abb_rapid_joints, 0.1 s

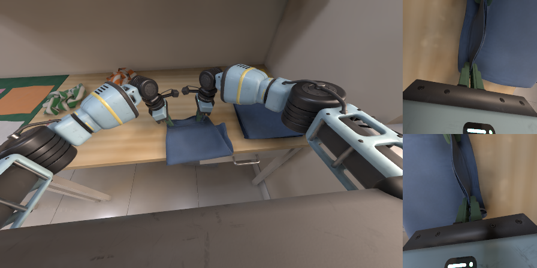R joints 108 10 -97 53 100 -69 -55, 624 -34 821, -1 26 -96, 100 9 1, 6. L joints 95 21 -73 68 78 -79 -41, 609 96 818, 3 -25 -97, -100 -8 0, 5. Torso joints 407. Base. Head -6 54. Camera 185 -7 1302, 58 -6 -81, -10 -100 0
T_ROB_R: MoveAbsJ [107.9,9.7,-96.5,53.5,100.1,-68.7,-54.5], vmax, fine, tool0;
T_ROB_R: g_MoveTo 6.0;
T_ROB_L: MoveAbsJ [95.0,20.9,-73.3,68.5,77.6,-79.1,-41.5], vmax, fine, tool0;
T_ROB_L: g_MoveTo 5.0;
Set_torso [406.7];
Set_base [0.0,0.0,0.0];
Set_head [-5.7,54.4];

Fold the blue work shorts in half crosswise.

T_ROB_R: MoveAbsJ [108.0,10.1,-96.8,54.4,98.1,-66.0,-53.6], vmax, fine, tool0;
T_ROB_R: g_MoveTo 6.5;
T_ROB_L: MoveAbsJ [95.1,20.9,-73.5,68.7,75.6,-77.1,-42.0], vmax, fine, tool0;
T_ROB_L: g_MoveTo 0.0;
Set_base [0.2,0.1,0.0];
